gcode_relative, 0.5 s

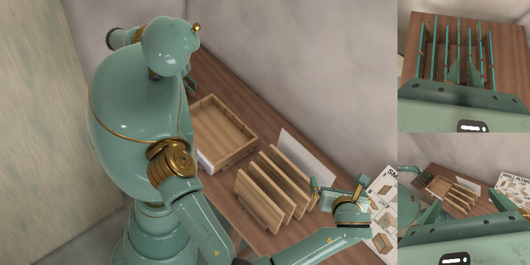R 458 -334 570, 28 79 -55, 94 -34 -1, 110. L 121 587 121, -20 63 -75, 95 30 0, 22. Base. Camera -49 -840 1566, 14 59 -80, 98 -18 4

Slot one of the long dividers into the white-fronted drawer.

T2 G91 G1 X-24.8 Y40.3 Z-27.8 A0.0 B0.1 C9.2 S22.0
